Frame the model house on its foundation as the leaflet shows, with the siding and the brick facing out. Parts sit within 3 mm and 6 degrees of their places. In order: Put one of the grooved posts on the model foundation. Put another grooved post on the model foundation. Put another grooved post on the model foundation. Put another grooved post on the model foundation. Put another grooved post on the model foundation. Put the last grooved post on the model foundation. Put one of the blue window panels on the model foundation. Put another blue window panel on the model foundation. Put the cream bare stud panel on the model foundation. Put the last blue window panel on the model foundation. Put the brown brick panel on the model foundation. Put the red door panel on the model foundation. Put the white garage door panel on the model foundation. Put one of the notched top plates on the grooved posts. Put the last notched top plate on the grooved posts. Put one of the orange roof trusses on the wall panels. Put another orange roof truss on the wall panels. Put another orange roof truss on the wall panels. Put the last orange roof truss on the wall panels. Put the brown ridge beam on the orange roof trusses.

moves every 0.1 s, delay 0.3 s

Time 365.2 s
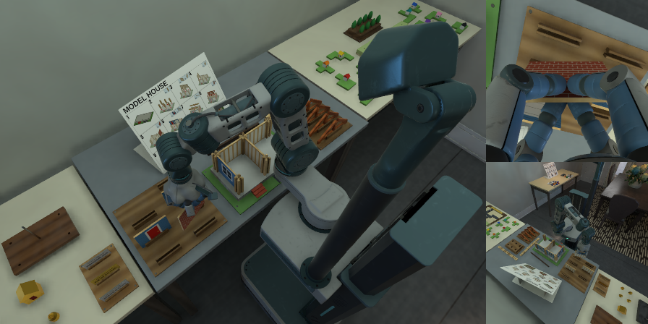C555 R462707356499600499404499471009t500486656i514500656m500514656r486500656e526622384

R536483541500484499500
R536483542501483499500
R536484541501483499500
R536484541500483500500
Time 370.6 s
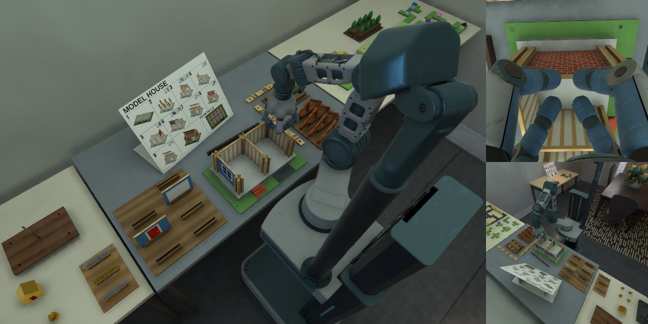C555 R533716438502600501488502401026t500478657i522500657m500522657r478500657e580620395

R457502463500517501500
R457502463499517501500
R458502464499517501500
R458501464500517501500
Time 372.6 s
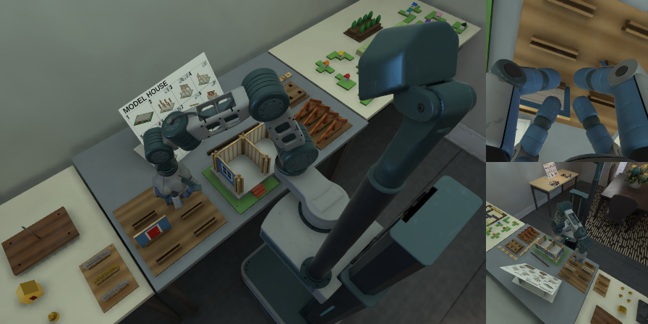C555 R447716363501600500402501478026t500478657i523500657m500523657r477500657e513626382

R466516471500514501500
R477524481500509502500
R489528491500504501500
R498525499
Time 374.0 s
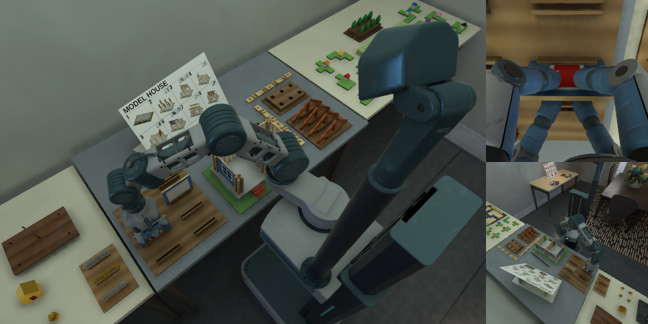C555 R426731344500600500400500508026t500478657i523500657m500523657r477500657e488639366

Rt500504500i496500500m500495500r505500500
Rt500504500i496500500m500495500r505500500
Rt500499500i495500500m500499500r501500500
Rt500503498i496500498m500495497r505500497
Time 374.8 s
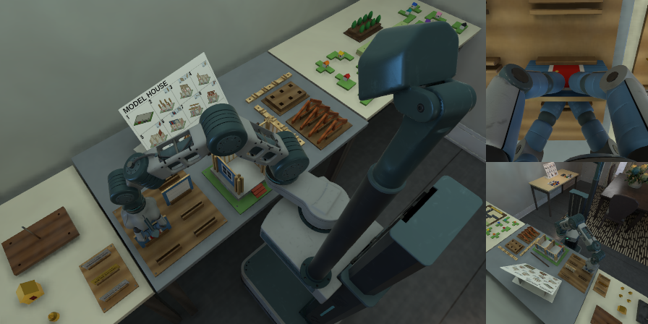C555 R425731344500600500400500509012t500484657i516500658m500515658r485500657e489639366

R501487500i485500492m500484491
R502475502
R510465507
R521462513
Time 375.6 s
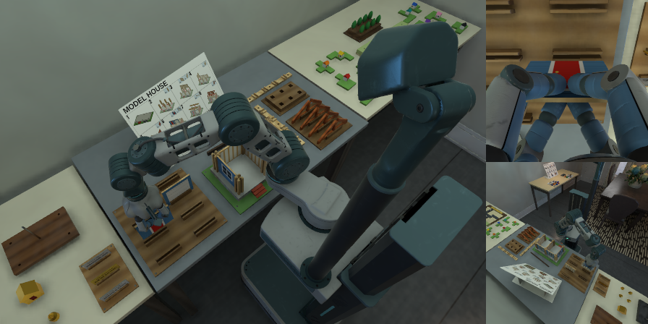C555 R431717348499600500400499509009t500485656i515500656m500513656r487500656e496633370

R546481528
R546481528
R546481528
R546481528
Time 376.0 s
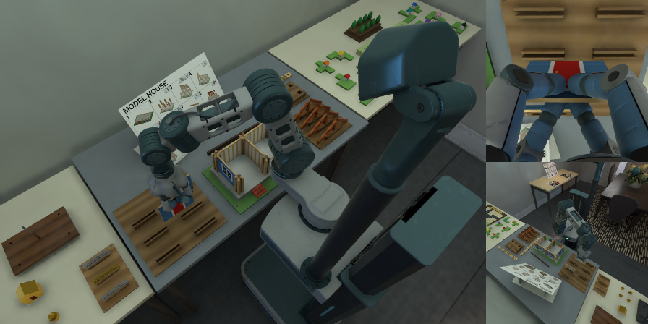C555 R450708360499600500400499509009t500486656i515500656m500513656r487500656e514624380

R546482529
R546482529
R546484529
R547485529
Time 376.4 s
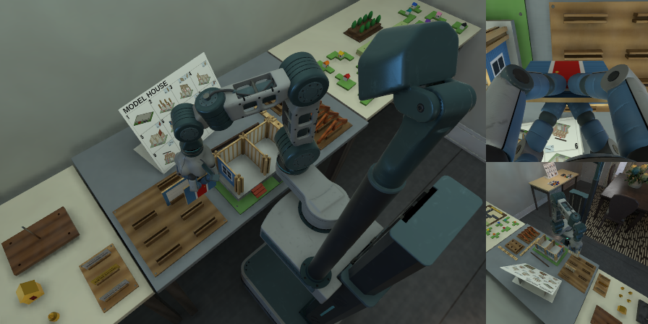C555 R469700371498600500400498509009t500486656i515500656m500513656r487500656e535620389

R547487529500500498500
R547489529
R547494529e547505506
R544499527
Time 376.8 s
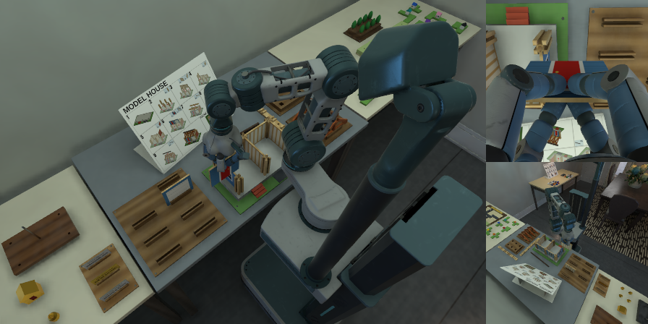C555 R488693384499600500400499509009t500486656i515500656m500513656r487500656e557621396

R531508519
R516514510
R505512504
hold
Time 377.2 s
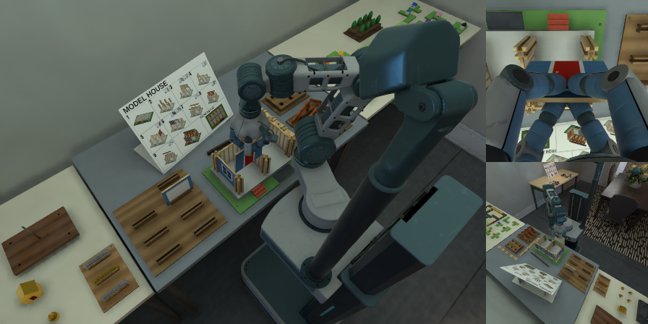C555 R507692395499600500400499509009t500486656i515500656m500513656r487500656e577623399

hold
hold
hold
hold
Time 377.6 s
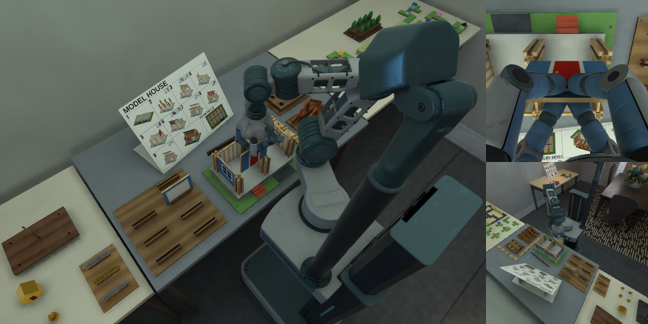C555 R509696397500600500400500509009t500486656i515500656m500513656r487500656e581624398

R499504500i484499492r515499492
R499509500500499500500
R499512500i484499491m500485492r515499492
R500514500
R500520500
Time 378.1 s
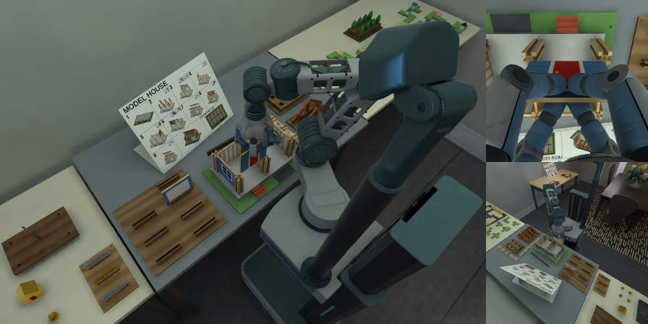C555 R509697397500600500400500509009t500486656i515500656m500513656r487500656e581624398

R500527500
R500533500
R501537500e485492502
R501537500
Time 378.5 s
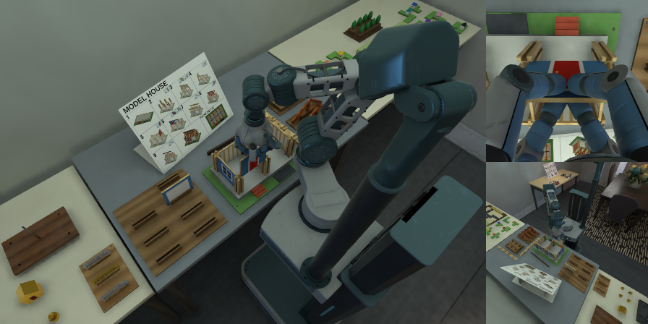C555 R509704397500600500400500508009t500486656i514500656m500513657r487500656e579624398

R501535500i485499491r515499492
R500526500i485499491r515499492
R500517500i485499491r515499492
R501508500i485499492r515499492
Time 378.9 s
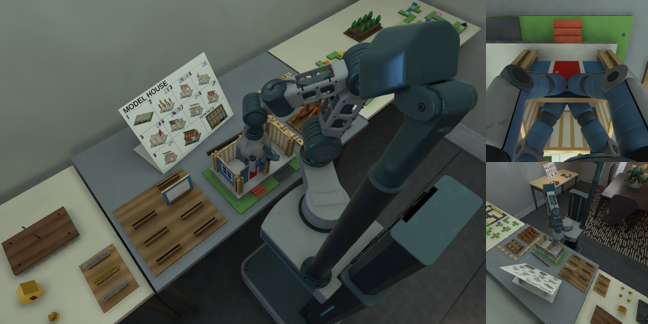C555 R509719397501600500400501508009t500486656i514500656m500513657r487500656e573621398

Ri485499492r515499492
R500500500i485499492r515499492
Ri485499491r515499492
Ri484499491r515499492
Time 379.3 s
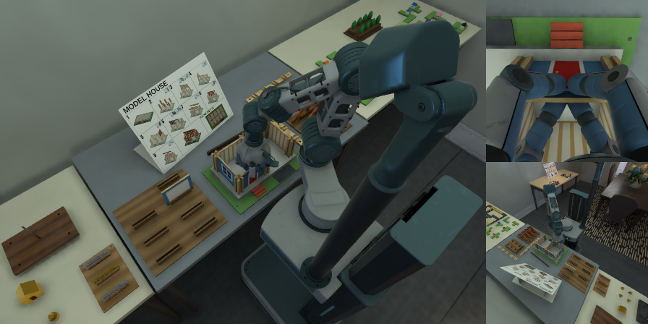C555 R509726397500600500400500508009t500486656i514500656m500513657r487500656e568620398

Rt500505497i492499496m500492496r508499496
Rt500500501i500500501m500499500r500500499
R500499500t500498500i502500500m500502500r498500500
Rt500496500i504500500m500504500r496500500
Rt500494499i506500499m500507499r493500500
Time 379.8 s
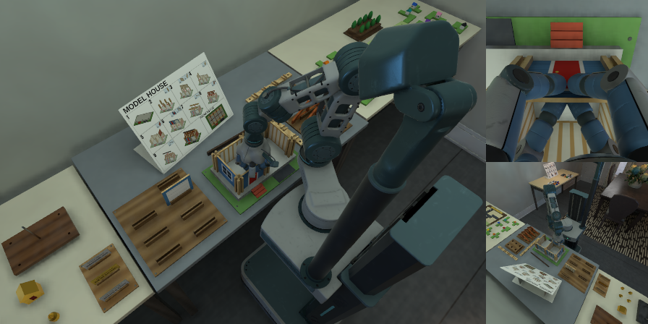C555 R509726397500600500400500508009t500485656i515500656m500513657r487500656e568620398

Rt500493500i507500500m500508500r492500500
Rt500495501i505500501
R500498500t500498501i502500501m500503501r497500501
R499487500
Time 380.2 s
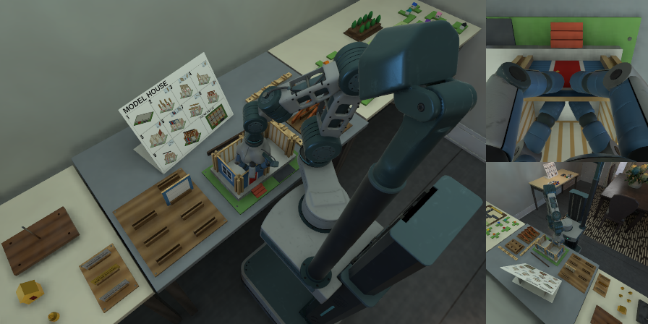C555 R509726397500600500400500508017t500481656i519500657m500517657r482500657e569620398

R497475500
R486468498
R472468495
R457478492
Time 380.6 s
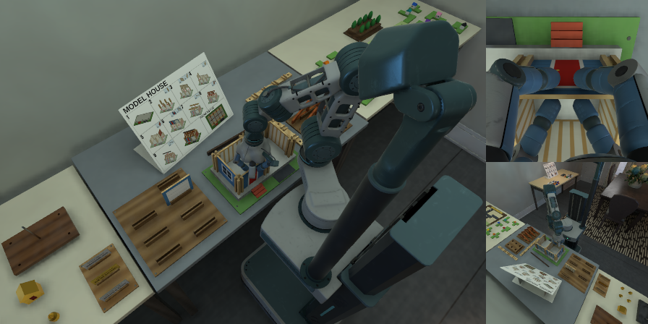C555 R509724397500600500400500508028t500477657i523500657m500523657r476500657e570621398

R448490490
R444500489
R444505489e443503496
R445509489e445507496
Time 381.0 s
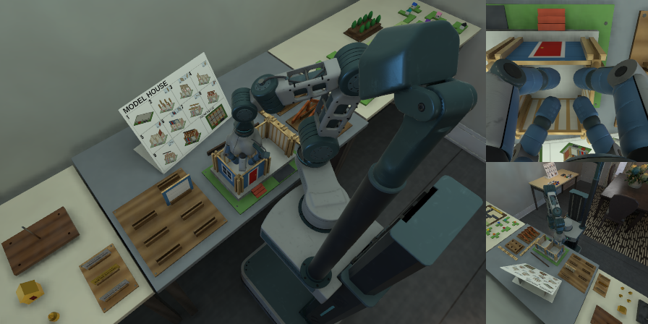C555 R498711395500600500400500508028t500477657i523500657m500523658r476500658e566620398

R446513490
R445515490
R445515490
R447515490
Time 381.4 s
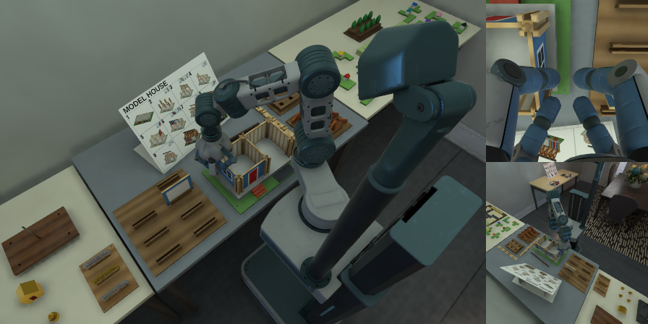C555 R476713390501600500400501508027t500477657i523500657m500523658r477500658e542621396

R449517490
R461521492
R476524496
R490523499
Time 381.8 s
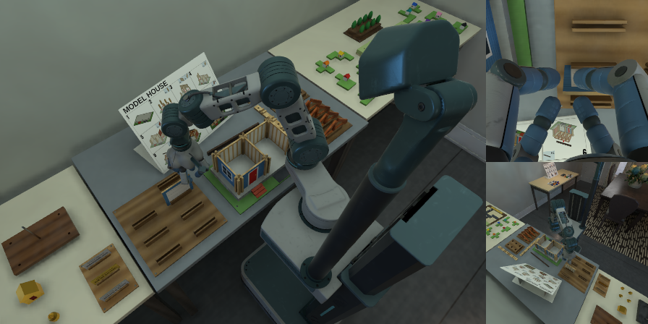C555 R453719386501600500400501508027t500477657i523500657m500523658r477500658e519627392

R497520500
R500512500
hold
hold
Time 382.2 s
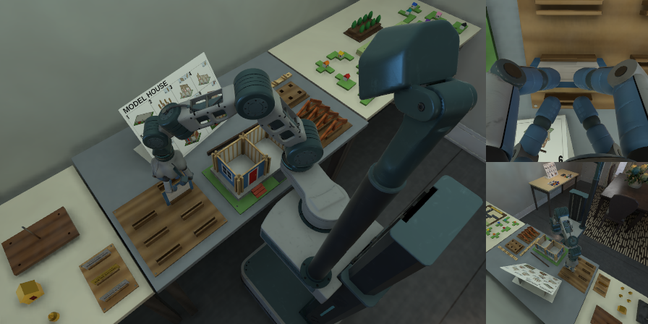C555 R441728384501600500400501508027t500477657i523500657m500523658r477500658e506633390

hold
R500501500t500504500i495500500m500495500r505500500
R500502500500501500500
Rt500505500i495500500m500495500r506500500
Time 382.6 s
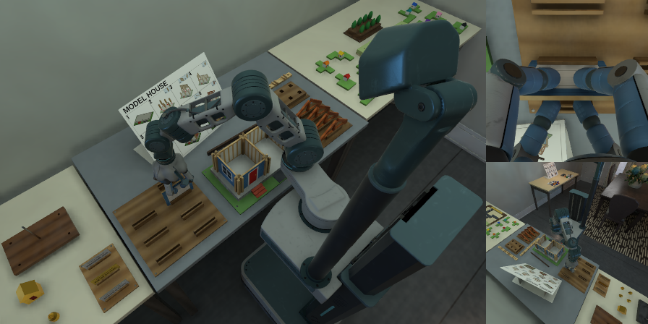C555 R441731384500600500400500508027t500477657i523500657m500523658r477500658e506633390

Rt500505500i495500500m500495500r506500500
Rt500505500i495500500m500495500r506500500
Rt500505500i495500500m500495500r506500500
Rt500501500i498500499m500498499r502500499
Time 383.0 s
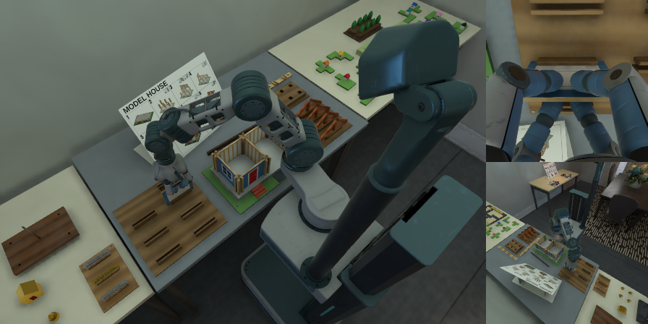C555 R441731384500600500400500509019t500481657i519500657m500519658r481500658e505634390

Rt500504497i492500495m500492495r509500495
Rt500509495i485500492m500485492r515500491
Rt500512494i482500490m500482490r519500489
Rt500511494
R500493500m500484491r517500490
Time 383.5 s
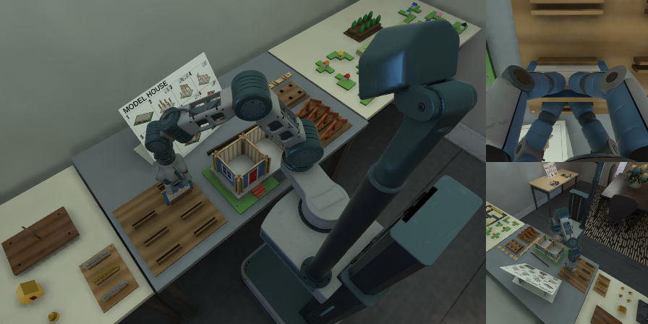C555 R441731384500600500400500509012t500484658i516500658m500515658r485500658e505634390

R501480500
R505467502
R513457505
R524455509
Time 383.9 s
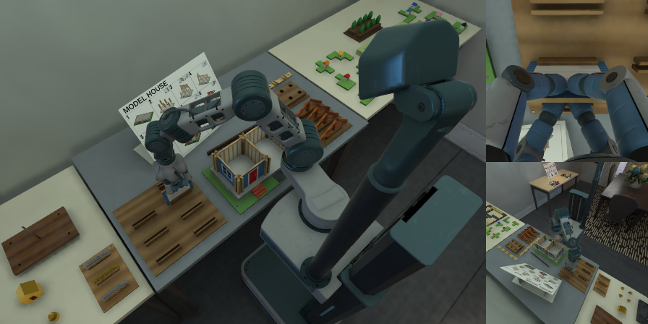C555 R441731384500600500400500509009t500486656i514500657m500514657r486500657e506633390

R534458512
R540462514
R543465515
R546469516
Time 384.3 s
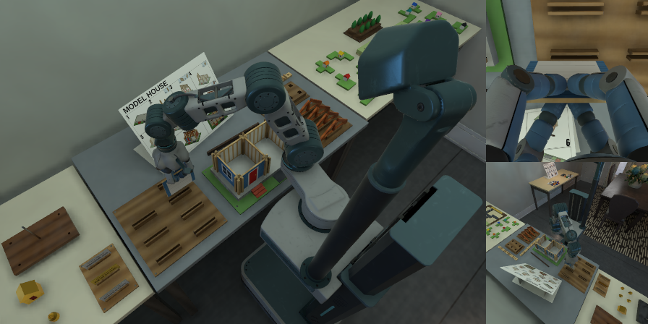C555 R446714386500600500400500509009t500486656i514500657m500514657r486500657e515627391

R549473517
R552479518
R553485519
R554491520
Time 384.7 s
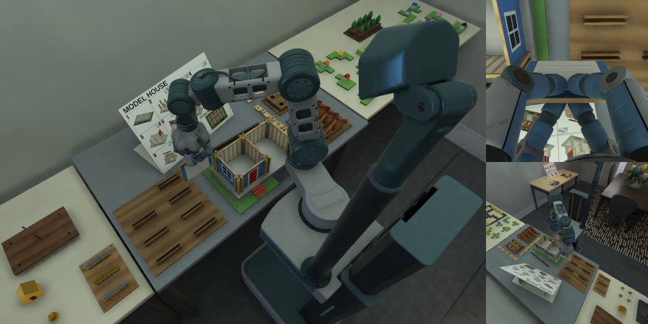C555 R464700392499600500400499509009t500486656i514500657m500514657r486500657e535621395

R554496520
R555498520
R555498519
R555498519
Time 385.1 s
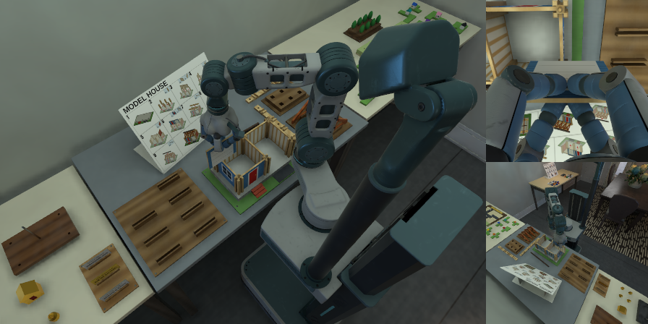C555 R483693399499600500400499509009t500486656i514500657m500514657r486500657e558620397

R555499520
R554499520
R553500519e540506481
R545504516e530503483
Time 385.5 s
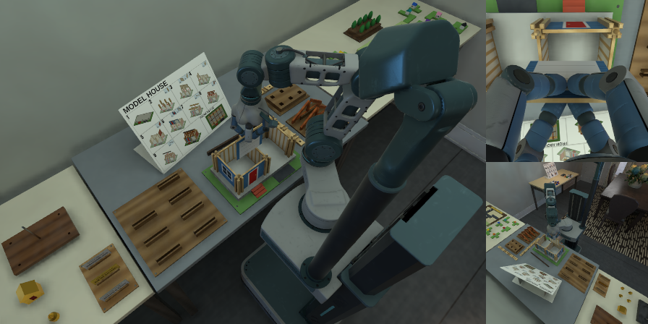C555 R508692408499600500400499509009t500486656i514500657m500514657r486500657e580622395

R531510511
R515511506
R505506502
hold
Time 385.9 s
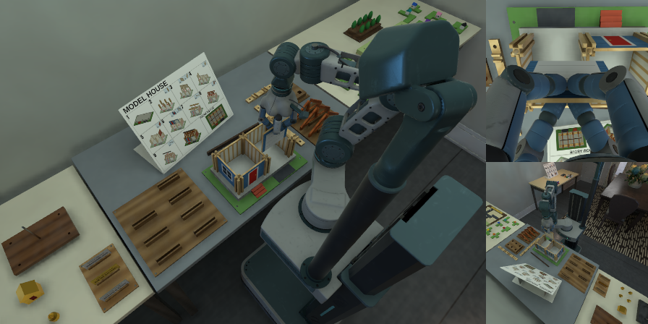C555 R530692416499600500400499509009t500486656i514500657m500514657r486500657e596624388

R500500500
hold
R499501500
R500505500500499500500
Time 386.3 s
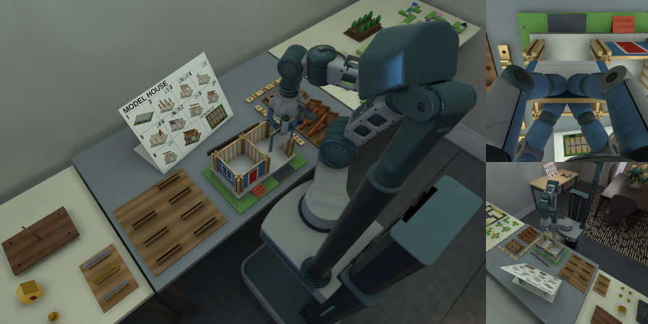C555 R534695418500600500400500509009t500486656i514500657m500514657r486500657e599624386

R500509500500499501500
R500512500
R500514500
R500520500
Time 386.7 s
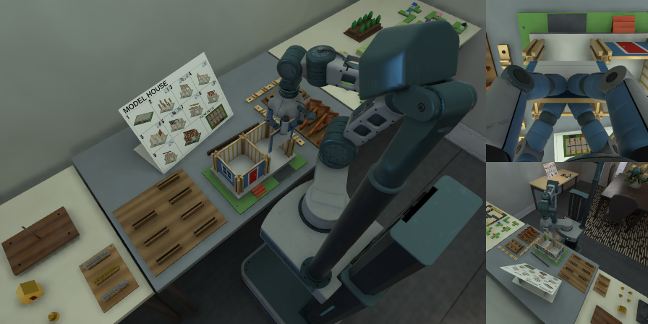C555 R534696418500600500400500508009t500486656i514500657m500514657r486500657e598624386

R500526500
R500533500e492493506
R500537500e488490509
R501538500e484491510
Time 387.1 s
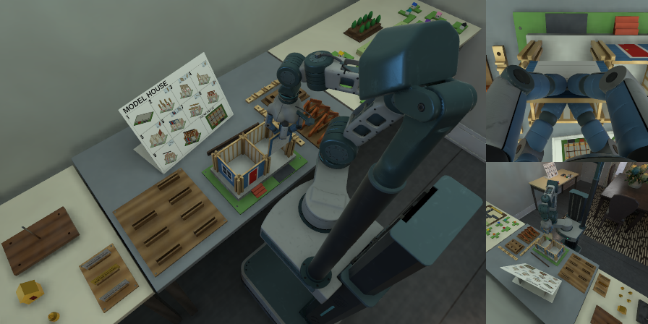C555 R534703418500600500400500508009t500486656i514500657m500514657r486500657e598624386

R501536500
R501527500
R500518500
R500508500
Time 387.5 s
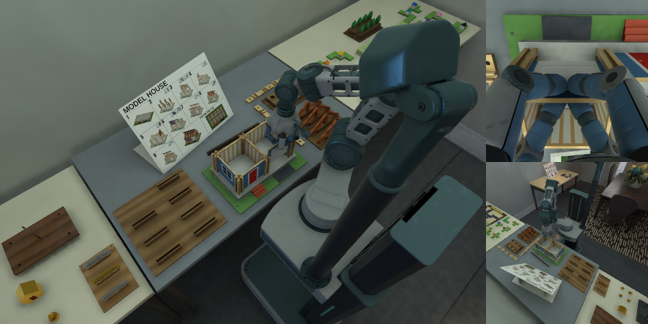C555 R534718418500600500400500508009t500486656i514500657m500514657r486500657e592621390

hold
R500500500
hold
Rt500509495i483499490r516499491
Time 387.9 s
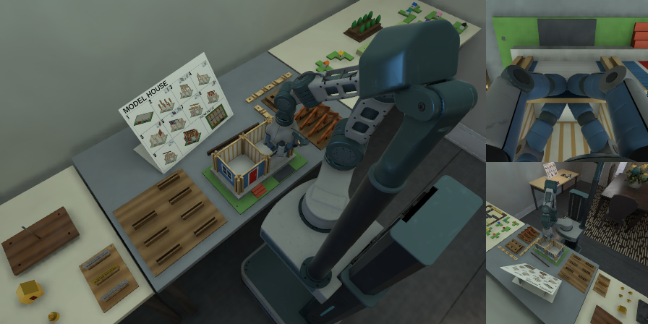C555 R534726418500600500400500508009t500486656i514500657m500514657r486500657e587620392

Rt500505498i491500496m500492496r508500496
R500499500t500501500i500500501m500501500r501500500
Rt500498500i502500500m500502500r498500500
Rt500496500i504500500m500504500r496500500
Rt500493499i507500499m500507499r492500499
Rt500492500i508500499m500508500r492500499
Rt500495501i506500500m500505500r494500500
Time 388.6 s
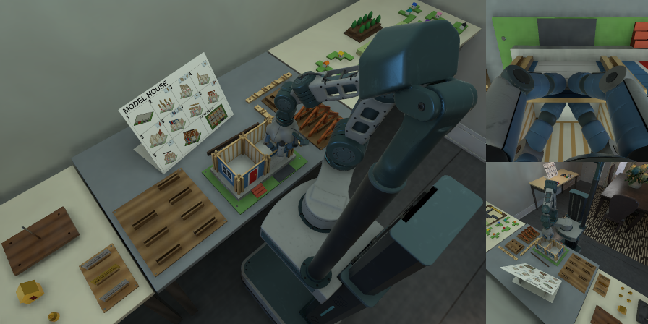C555 R534726418499600500400499508012t500485657i515500658m500516657r485500658e588620392

R500498500t500493501i507500501m500507501r493500501
R500488500t500488501i513500501m500513501r487500501
R500477503
R501468512m500508500r492500500
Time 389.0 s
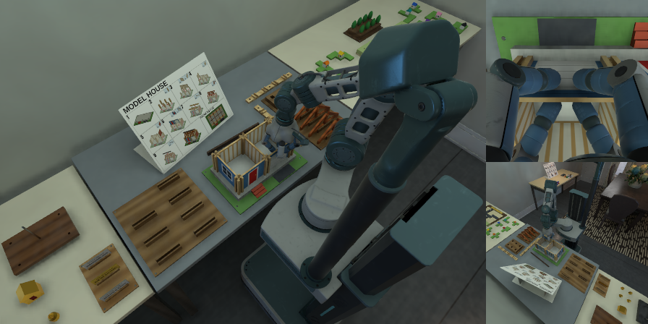C555 R534726418499600500400499508026t500477656i522500657m500522657r478500657e588620392

R502466524
R504472537
R505481546
R506489551500500499500
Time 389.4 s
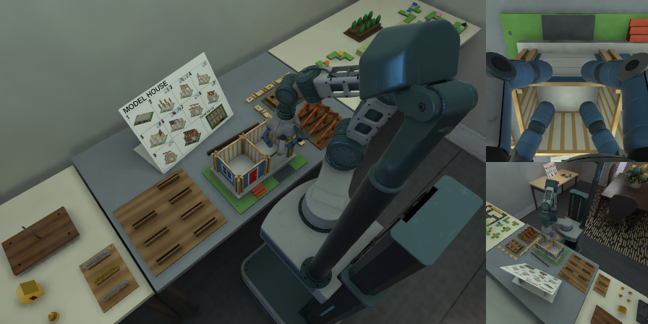C555 R534718420499600500400499508050t500465658i534500658m500534658r466500658e592621389

R506496553
R505506552e480502529
R505517549
R505529543
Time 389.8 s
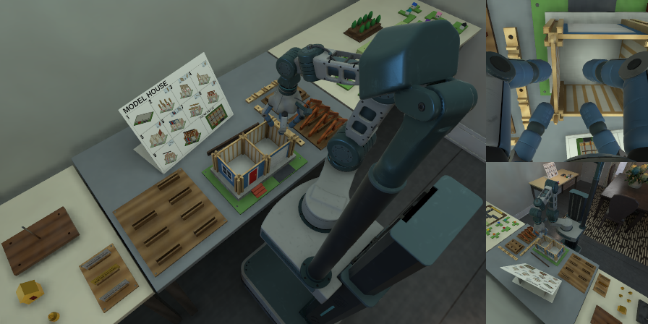C555 R536708437499600500400499508051t500465658i536500658m500535658r465500658e586620391

R504537537
R503543532
R503545528
R503546525
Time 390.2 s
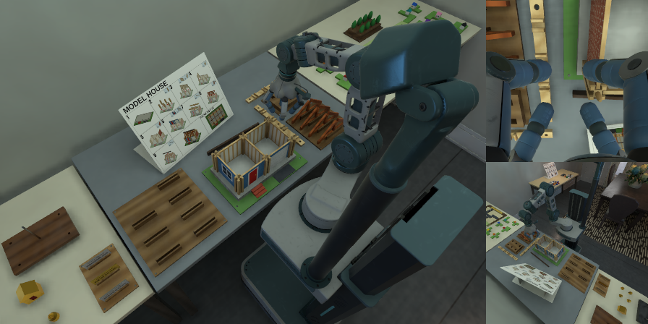C555 R538714457500600499400500508051t500465658i536500658m500535658r465500658e578622404

R502545521501499500500
R502536514
R500526507
R500514503
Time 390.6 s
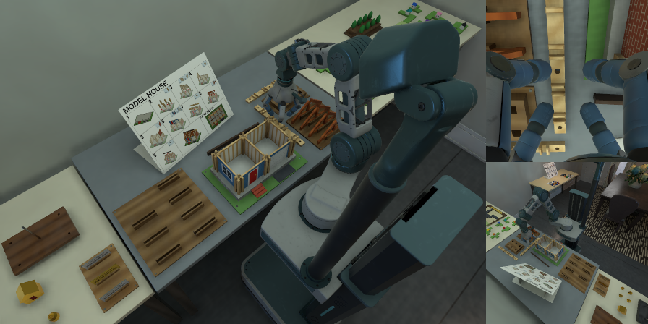C555 R539733469500600499400500508052t500465658i536500658m500535658r465500658e570627419

hold
hold
hold
R500508500
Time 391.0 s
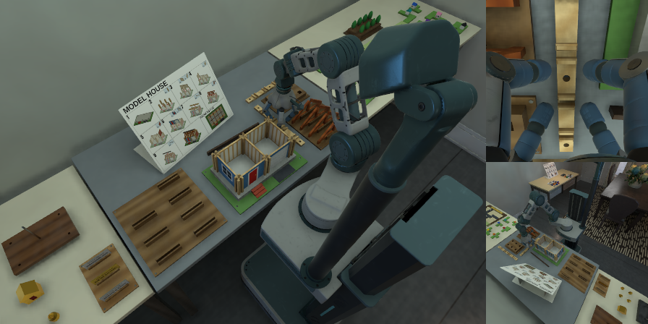C555 R539744473500600499400500507052t500465658i536500658m500535658r465500658e567632426

R500516500501501500500
R500519500
R500516500500500500500
R500509500
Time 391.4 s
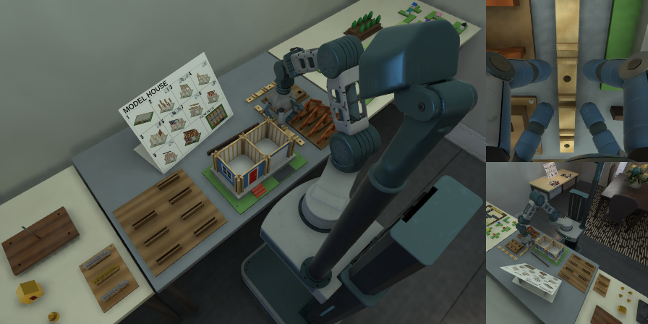C555 R540745473500600500400500507051t500465658i536500658m500535658r465500658e566632427

hold
hold
R500500500
hold
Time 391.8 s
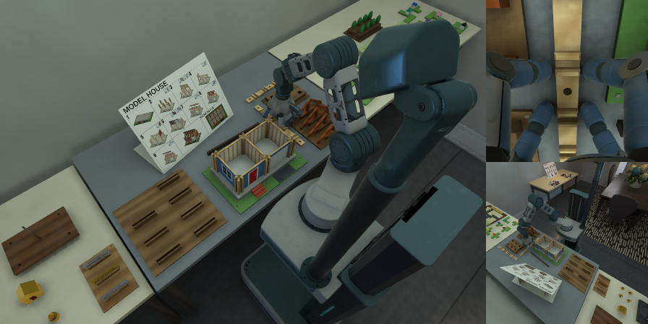C555 R540752474500600500400500507052t500465658i536500658m500535658r465500658e564635430

Rt500506500i494500500m500495500r505500500
R500501500
Rt500506500i494500500m500495500r505500500
R499501500t500506500i494500500m500495500r505500500
Rt500506500i494500500m500495500r505500500
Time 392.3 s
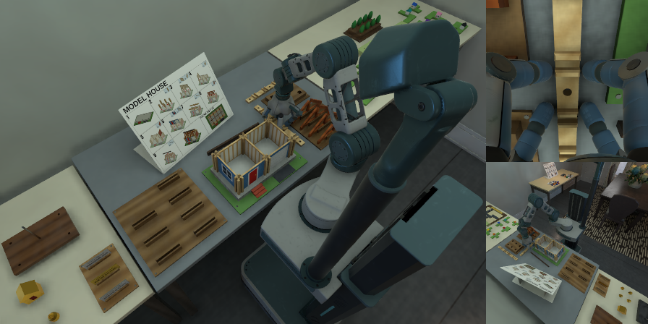C555 R540752474500600500400500507047t500468658i533500658m500533658r467500658e564635430

Rt500501500i499500500m500495500r505500500
Rt500505498i494500497m500494498r505500498
Rt500512495i482500492m500483493r516500493
Rt500520490i471500485m500473486r526500486
Rt500521489i469500483m500470483r529500484
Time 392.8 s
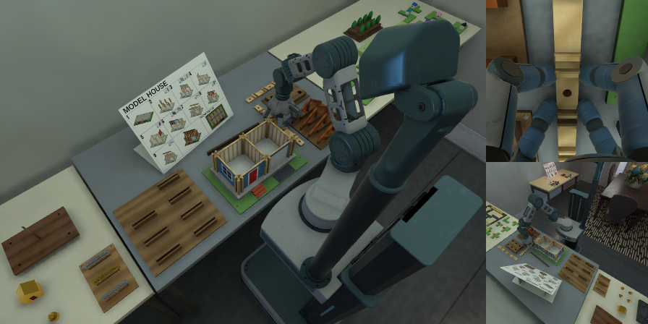C555 R539752473500600500400500507038t500472658i529500658m500529658r472500658e564635430

Rt500520490m500471484
R500498500i470500484
R500487500
R500473500
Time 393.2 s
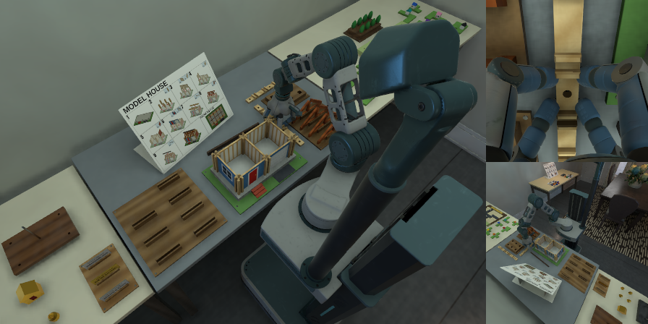C555 R539752474500600500400500507032t500475657i527500657m500526657r474500657e564635430

R500460499
R499453499500501500500
R496449496500504500500
R492448492499509500500e511487476
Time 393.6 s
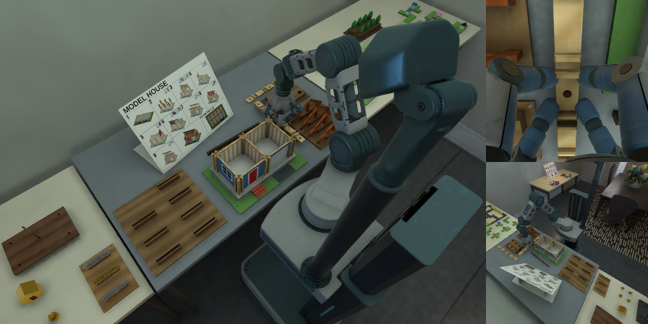C555 R539745473500600500400500507032t500475657i527500657m500526657r474500657e566633427

R488448487499514500500e509489477
R485449483499518500500
R480450480499522500500
R477453478499525500500
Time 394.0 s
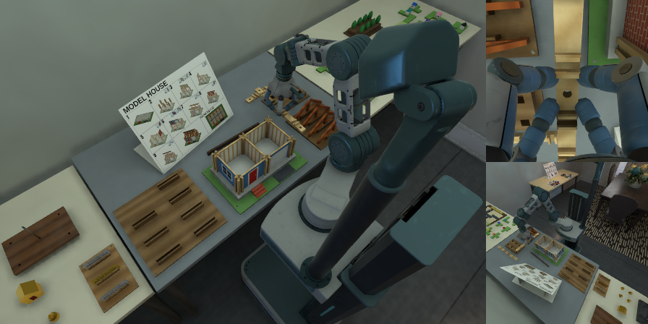C555 R537724471500600501401500516032t500475657i527500657m500526657r474500657e570626417

R476462475499527500500
R474474473499529500500
R473489472499531499500
R473500472499531499500
